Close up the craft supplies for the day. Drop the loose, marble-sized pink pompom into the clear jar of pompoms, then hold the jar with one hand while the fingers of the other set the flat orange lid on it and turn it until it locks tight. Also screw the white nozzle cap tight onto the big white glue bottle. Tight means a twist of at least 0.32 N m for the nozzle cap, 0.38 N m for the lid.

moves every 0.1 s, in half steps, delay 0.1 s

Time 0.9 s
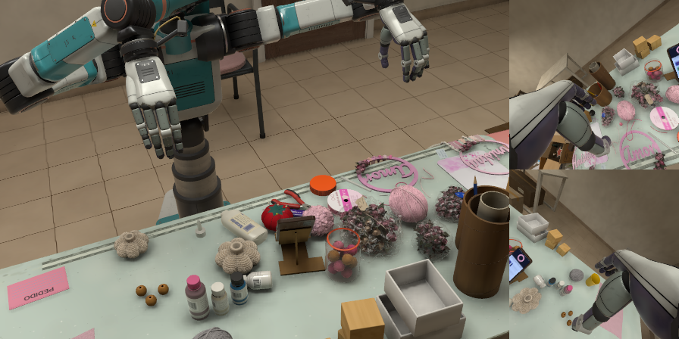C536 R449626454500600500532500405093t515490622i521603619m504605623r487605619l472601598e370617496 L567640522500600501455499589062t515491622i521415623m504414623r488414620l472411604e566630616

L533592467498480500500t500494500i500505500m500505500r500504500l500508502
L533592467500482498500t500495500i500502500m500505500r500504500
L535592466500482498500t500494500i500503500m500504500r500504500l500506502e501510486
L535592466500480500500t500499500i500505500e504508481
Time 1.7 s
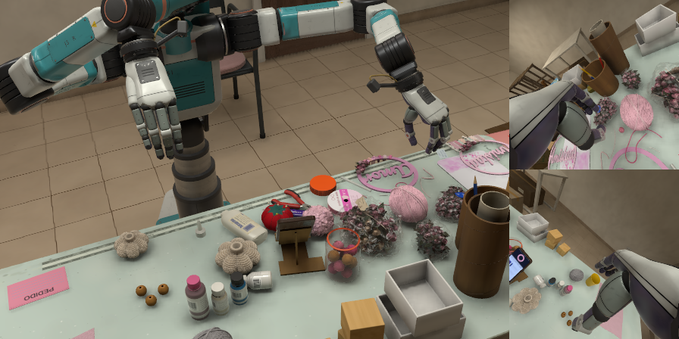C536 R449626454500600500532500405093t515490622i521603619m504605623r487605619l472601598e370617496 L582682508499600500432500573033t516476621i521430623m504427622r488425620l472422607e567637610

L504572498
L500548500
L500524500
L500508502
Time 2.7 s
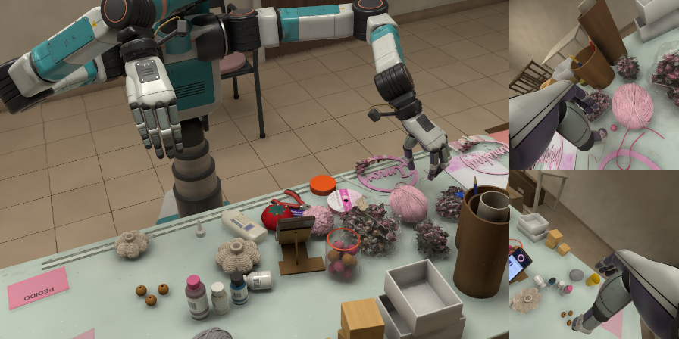C536 R449626454500600500532500405093t515490622i521603619m504605623r487605619l472601598e370617496 L582697507500600500431500572040t515480622i521425623m504425623r488425620l472423607e567640608

L498530502t501485496i500508499m500503499
L498548502t500499500i500501500m500499500
L498558502i500499500m500501500
L498560502
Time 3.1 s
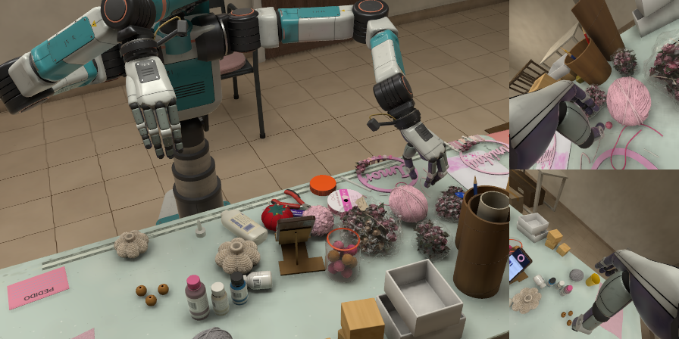C536 R449626454500600500532500405093t515490622i521603619m504605623r487605619l472601598e370617496 L582705507500600500431500572028t515472621i521430623m504427622r488428620l472426607e567642608

L498552502e499508492
L500538500e499504492
L500524500e499504494
L500514502e500504498
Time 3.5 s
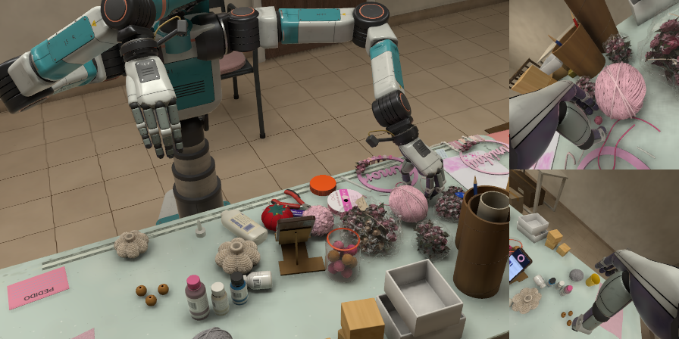C536 R449626454500600500532500405093t515490622i521603619m504605623r487605619l472601598e370617496 L582715507500600500431500572033t515476622i521428623m504428622r488428620l472426607e567644606

Le500498502
hold
L498500500
Lt500498500i500502500m500501500r500503500l500507501
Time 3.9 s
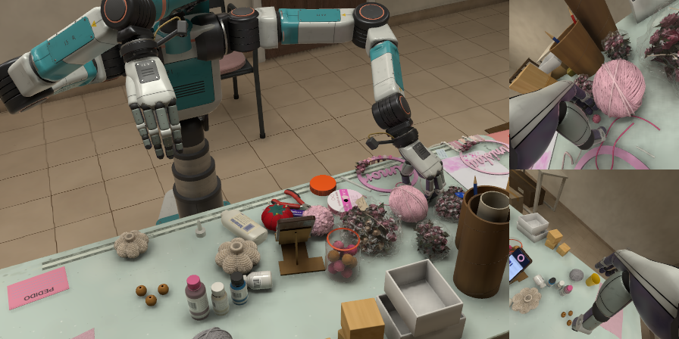C536 R449626454500600500532500405093t515490622i521603619m504605623r487605619l472601598e370617496 L582716508500600500431500572034t515477622i521428623m504428622r488428620l472426607e567644605

Lt500495500i500505500m500505500r500507500l500509501
L500500500t500491500i500508500m500508500r500509500
Lt500489500i500510499m500510500r500511500l501507500
Lt500489500i500506500m500510501r500506500l501506500
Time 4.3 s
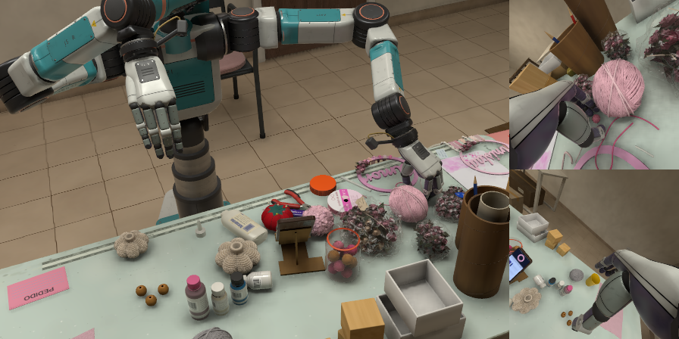C536 R449626454500600500532500405093t515490622i521603619m504605623r487605619l472601598e370617496 L582716508500600500431500572026t515473622i521433623m504432623r488434620l472434608e567644605

Lt500496500i500504499m500504500r500505500
Lt500496500i500502500m500504500
hold
hold
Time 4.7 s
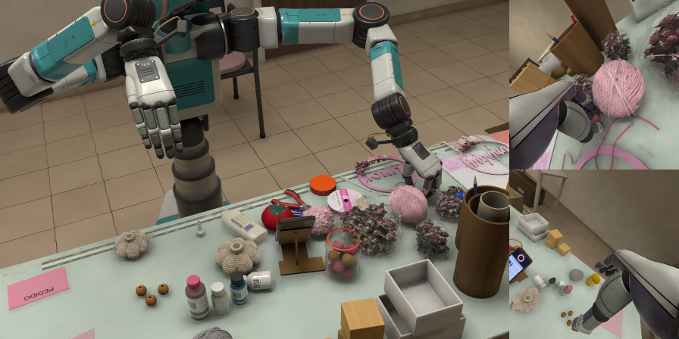C536 R449626454500600500532500405093t515490622i521603619m504605623r487605619l472601598e370617496 L582716508500600500431500572010t515465622i521440622m504441623r488442620l473440608e567644605

Li500502500
Lt501488496i500505499m500503499r500503500l500503500
Lt503475488i499512496m500507497r500505500l500505499
L500498500t504472485i499514495m500509496
L500482500t502484493i499509497m500506498r500503500l500503500
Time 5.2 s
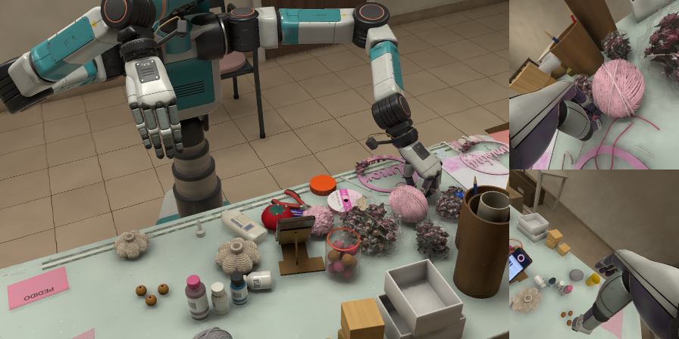C536 R449626454500600500532500405093t515490622i521603619m504605623r487605619l472601598e370617496 L582716508500600500431500572000t515457620i521443622m504443622r488444620l473443608e567644605

L500462500t502490496i500507498m501504499
L500434502t502490496i500508498
L500412500t502491496i500508498
L493406493500504500500t501494497i499506498
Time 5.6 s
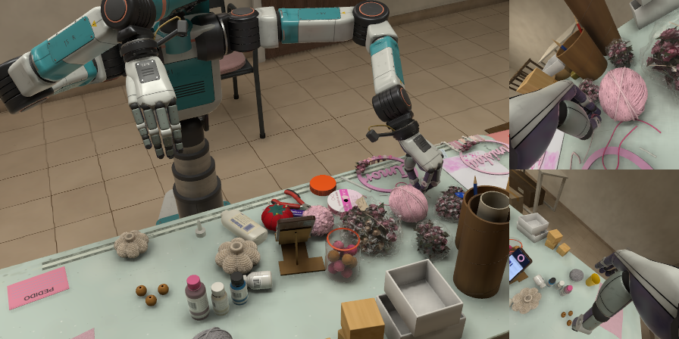C536 R449626454500600500532500405093t515490622i521603619m504605623r487605619l472601598e370617496 L582708508500600500431500572000t516455620i521441622m504443623r488447620l473445607e567643607

L482412482500508502500t500496499i499505499m500504499r500501500l500501500
L466428465500514502500t500498500i499503499m500503499
L451446451500520500500t500498500i500502499e498478460
L438462438500526498500t500498499m500502499l500501500e497478446
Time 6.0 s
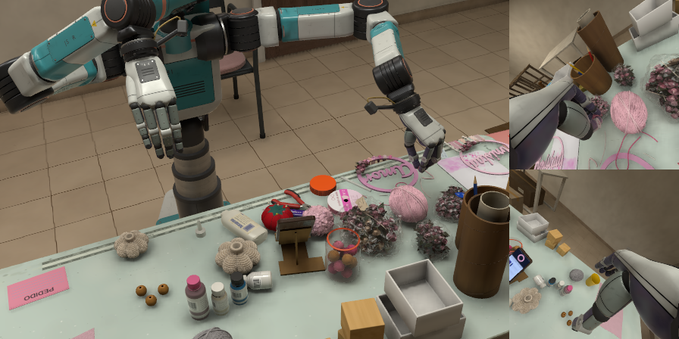C536 R449626454500600500532500405093t515490622i521603619m504605623r487605619l472601598e370617496 L578690503499600500436500576000t515458621i521443622m504444623r488448620l472446607e567639606

L429470429500530500500t500498500i500501500r500501500
L426476423500532500500t500499500
L424474423500532500500
L422476427500532500500
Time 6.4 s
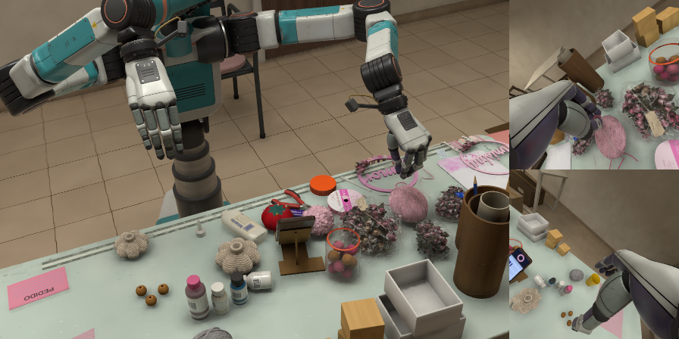C536 R449626454500600500532500405093t515490622i521603619m504605623r487605619l472601598e371618496 L564683488500600500454500589001t515460622i521443622m504444623r488449620l472447607e565635592

L424480425500532500500m500501500
L424486425498532500500e473488428
L422494423498532500500e466488423
L422502423498534500500
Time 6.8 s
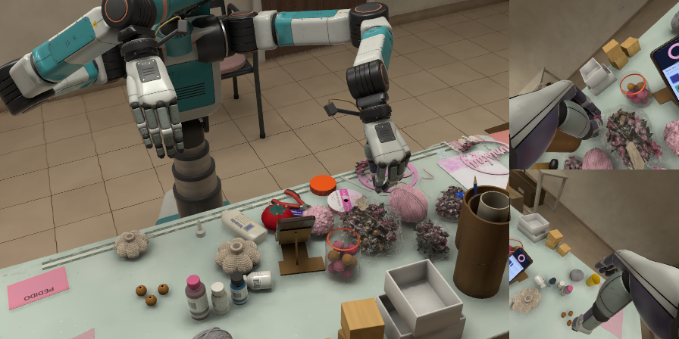C536 R449626454500600500532500405093t515490622i521603619m504605623r487605619l472601598e371617496 L549679474500600501474499596001t515460622i521443622m504444623r488449620l472447607e560632576

L426514425500532500500
L435520434500528500500
L449520451498522500500t500499499
L473526475
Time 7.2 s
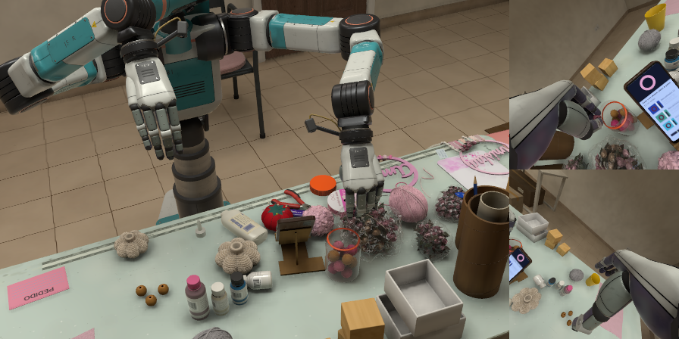C536 R449626454500600500532500405093t515490622i521603619m504605623r487605619l472601598e370617496 L531681455500600501501499600001t515460622i521443622m504444623r488449620l472447607e551634559

R502498502 L493526493
L502514502500500500500
hold
R498498502 L498498502t500498500
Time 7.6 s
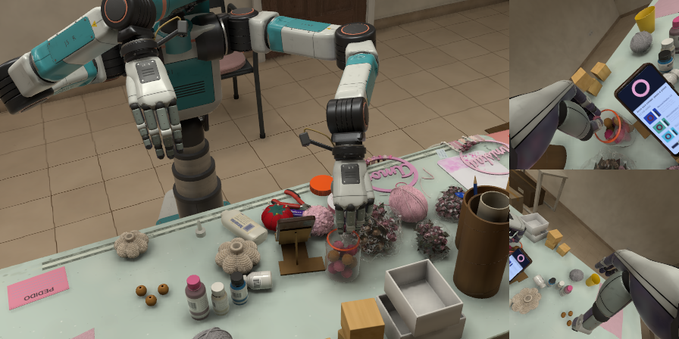C536 R449626454500600500532500405093t515490622i521603619m504605623r487605619l472601598e370617496 L527686451500600500506500600002t515461622i521443622m504444623r488449620l472447607e549637555

hold
hold
R502500498 L502500500
L504500500t500505501i500494501m500495501r499493502l498494501
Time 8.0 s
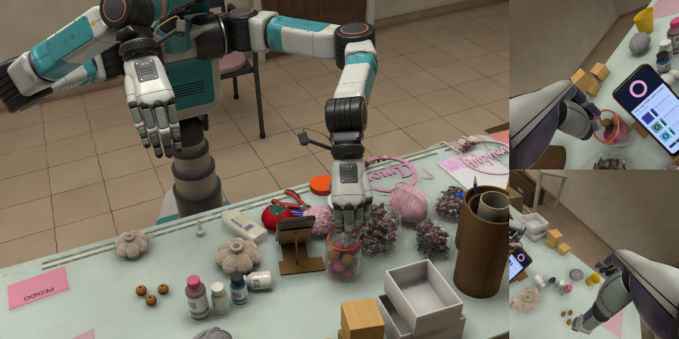C536 R449626454500600500532500405093t515490622i521603619m504605623r487605619l472601598e370617496 L527686452500600500506500600002t515461622i521443622m504444623r488449620l472447607e549637556

R502498500 Lt499524503i501476502m499481503r498472504l495477501
Lt499542501i500462499m500462501r499459502l497460495
Lt500541498m500461498r500460498l501463492
R496500502 Li500478496r502475496
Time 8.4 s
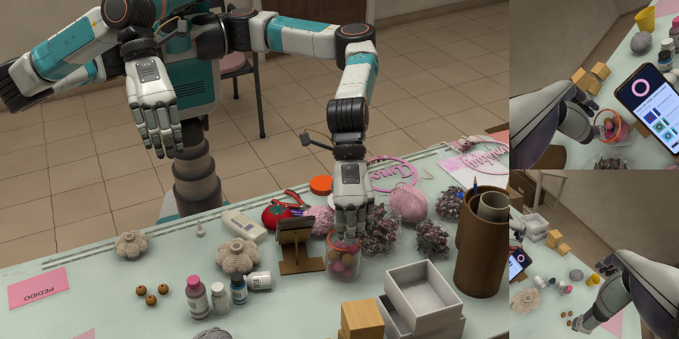C536 R449626454500600500532500405093t515490622i521603619m504605623r487605619l472601598e370617496 L527686452500600500505500600044t515482626i521421624m504425626r486424624l468425608e549637556

Lt501510497m500488497r501487496l503489495
Lm500496499
R500498502
L500506502r500499500
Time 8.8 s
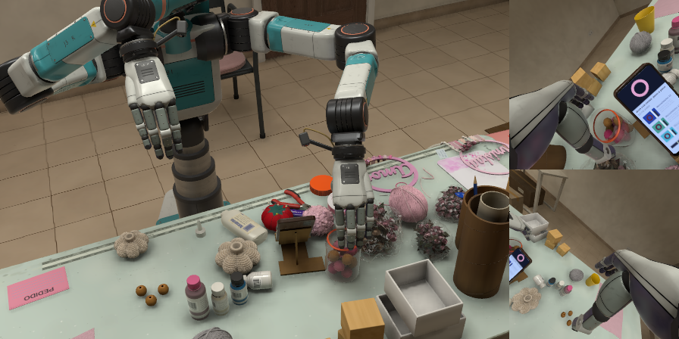C536 R449626454500600500532500405093t515490622i521603619m504605623r487605619l472601598e370617496 L527686452500600500506500600093t515507622i521399620m504399623r487398619l471401600e549637556

L496516504
L496526504
L496532504e502508502
L496534504e502508502
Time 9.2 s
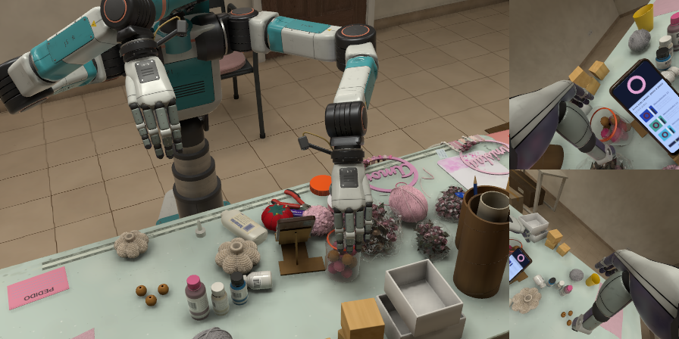C536 R449626454500600500532500405093t515490622i521603619m504605623r487605619l472601598e370617496 L527689452500600500505500600093t516507622i521399620m504398623r487397619l472400599e549638556

L498532502e502514504
L498528502e500514500
L500526502e500510502
L500514502
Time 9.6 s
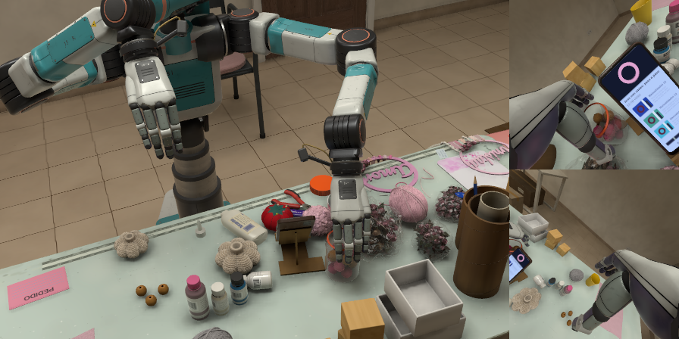C536 R449626454500600500532500405093t515490622i521603619m504605623r487605619l472601598e370617496 L526697453500600500505500600093t516507622i521399620m504398623r487397619l472400599e549641556

L500504500
L498500498
hold
L498498500
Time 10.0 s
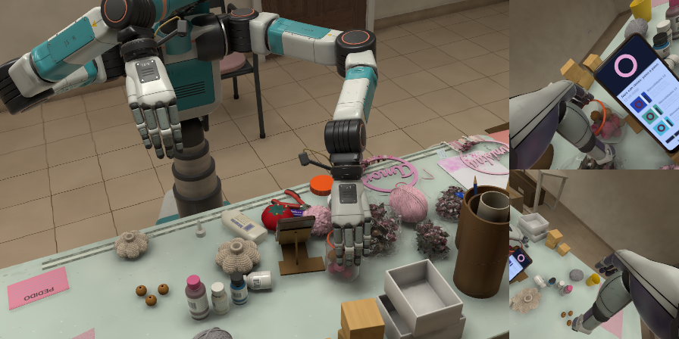C536 R449626454500600500532500405093t515490622i521603619m504605623r487605619l472601598e370617496 L527699453500600500505500600093t516507622i521399620m504398623r487397619l472400599e549642556

hold
hold
L500496502
R502498502
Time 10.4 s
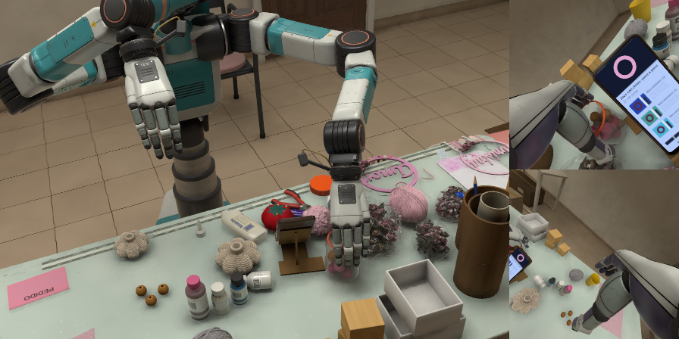C536 R449626454500600500532500405093t515490622i521603619m504605623r487605619l472601598e370617496 L526699453500600500506500600093t516507622i521399620m504398623r487397619l472400599e549642556

hold
hold
Lt499499500i500501500m500501500r500501500
Lt499495500i500504501m500505500r500505500l500503502
Lt500492500i500507502m500508500r500508500l500505503
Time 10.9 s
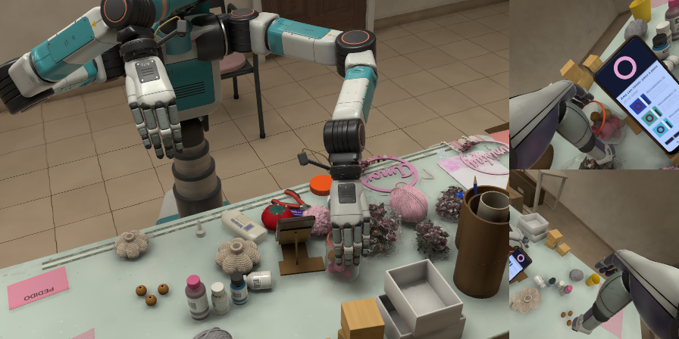C536 R449626454500600500532500405093t515490622i521603619m504605623r487605619l472601598e370617496 L526699453500600500506500600092t515506622i521400620m504399623r487398619l472400599e549642556

Lt500490500i500507502m500510500r500510500l501508504
Lt500489500i500506502m500511500r500510500l501508504
Lt500489500i500507501m500511500r500511500l501509503
Lt500490500i500509501m500511500r500511500l500509503
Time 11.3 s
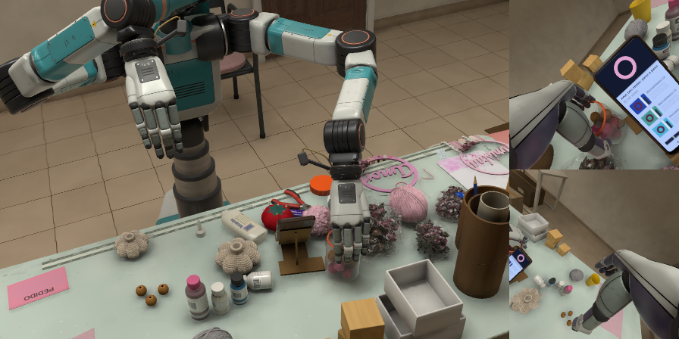C536 R449626454500600500532500405093t515490622i521603619m504605623r487605619l472601598e370617496 L526699453500600500506500600070t515494622i521408622m504411623r487410619l472409604e549642556

Lt500504500m500499500r500505500l500503501
L500498502m500499500r500504500l500501500
R500500500 Lt500494500m500501500r500501500l500502500
R502500500 Lt501484500i499508501m500505500
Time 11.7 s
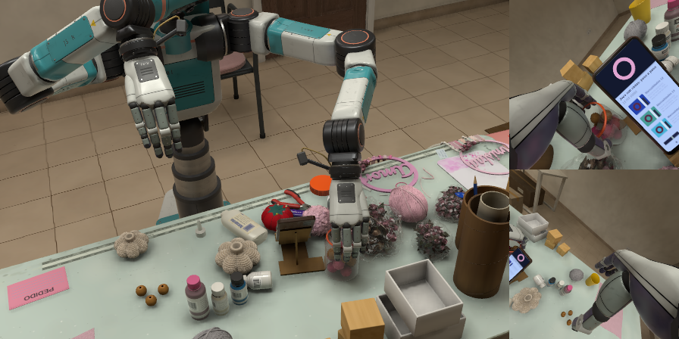C536 R449626454500600500532500405093t515490622i521603619m504605623r487605619l472601598e370617496 L526698453500600500506500600069t515497622i521414623m504411623r487418620l472415605e549642556

Lt501477498i499512500m500507499
Lt500480498i499514500r500501500
R500506504501500494500 L498490502t500479497i500516499m501509499r501504500l500502501
R503514508505500485500 L498474502
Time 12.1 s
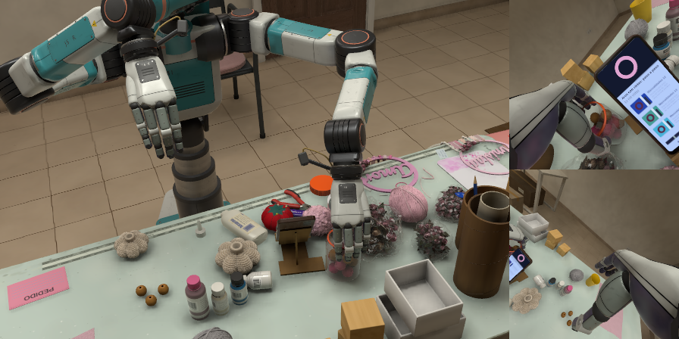C536 R449626454500600500532500405093t515490622i521603619m504605623r487605619l472601598e370617496 L526698453500600500505500600064t516493622i521415623m503413623r487418620l472417606e549642556

R502532516507502473500 L498444502t500479497
R506548523512502459500 L500416504r500504500
R509560529515502448500 L499398508e503454510
R511566533517504444500 L500396516e506452518
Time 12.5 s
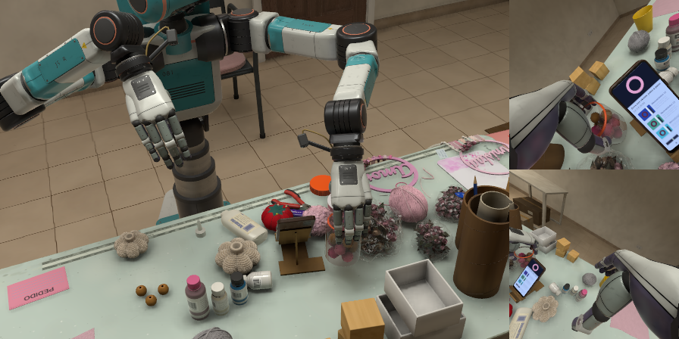C536 R452634458525597507531499405093t515490622i521603619m504605623r487605619l472602598e363626496 L527685453500600500506500600064t516493623i522416623m504413623r487419620l472419607e550637557

R512568535517504444500 L496410537e515462531
R514568535517502444500e427582533 L488432558e524468544
R514570535516502442500e432578541 L476458577e530478557
R513570533516502442500 L465476592
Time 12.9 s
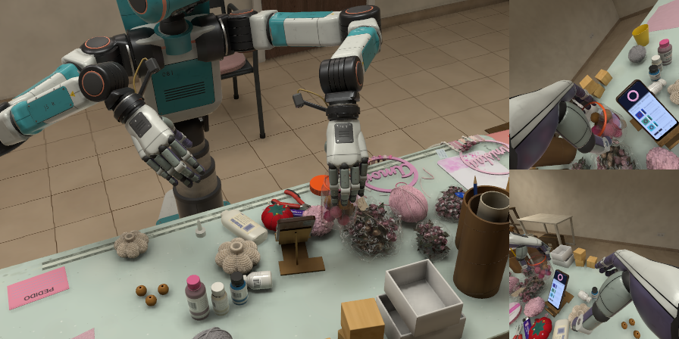C536 R456649466563576517528498404093t515490622i521603619m504605623r487605619l472602598e347644500 L525667463500600500505500600064t516493623i522416623m504413623r487419620l472419607e553628563

R515572533516502442500 L450490585
R518572534516502442500 L435496569500500502500
R516572535516502442500 L416500549e501486506
R518570534517502444500 L405500532e488480481
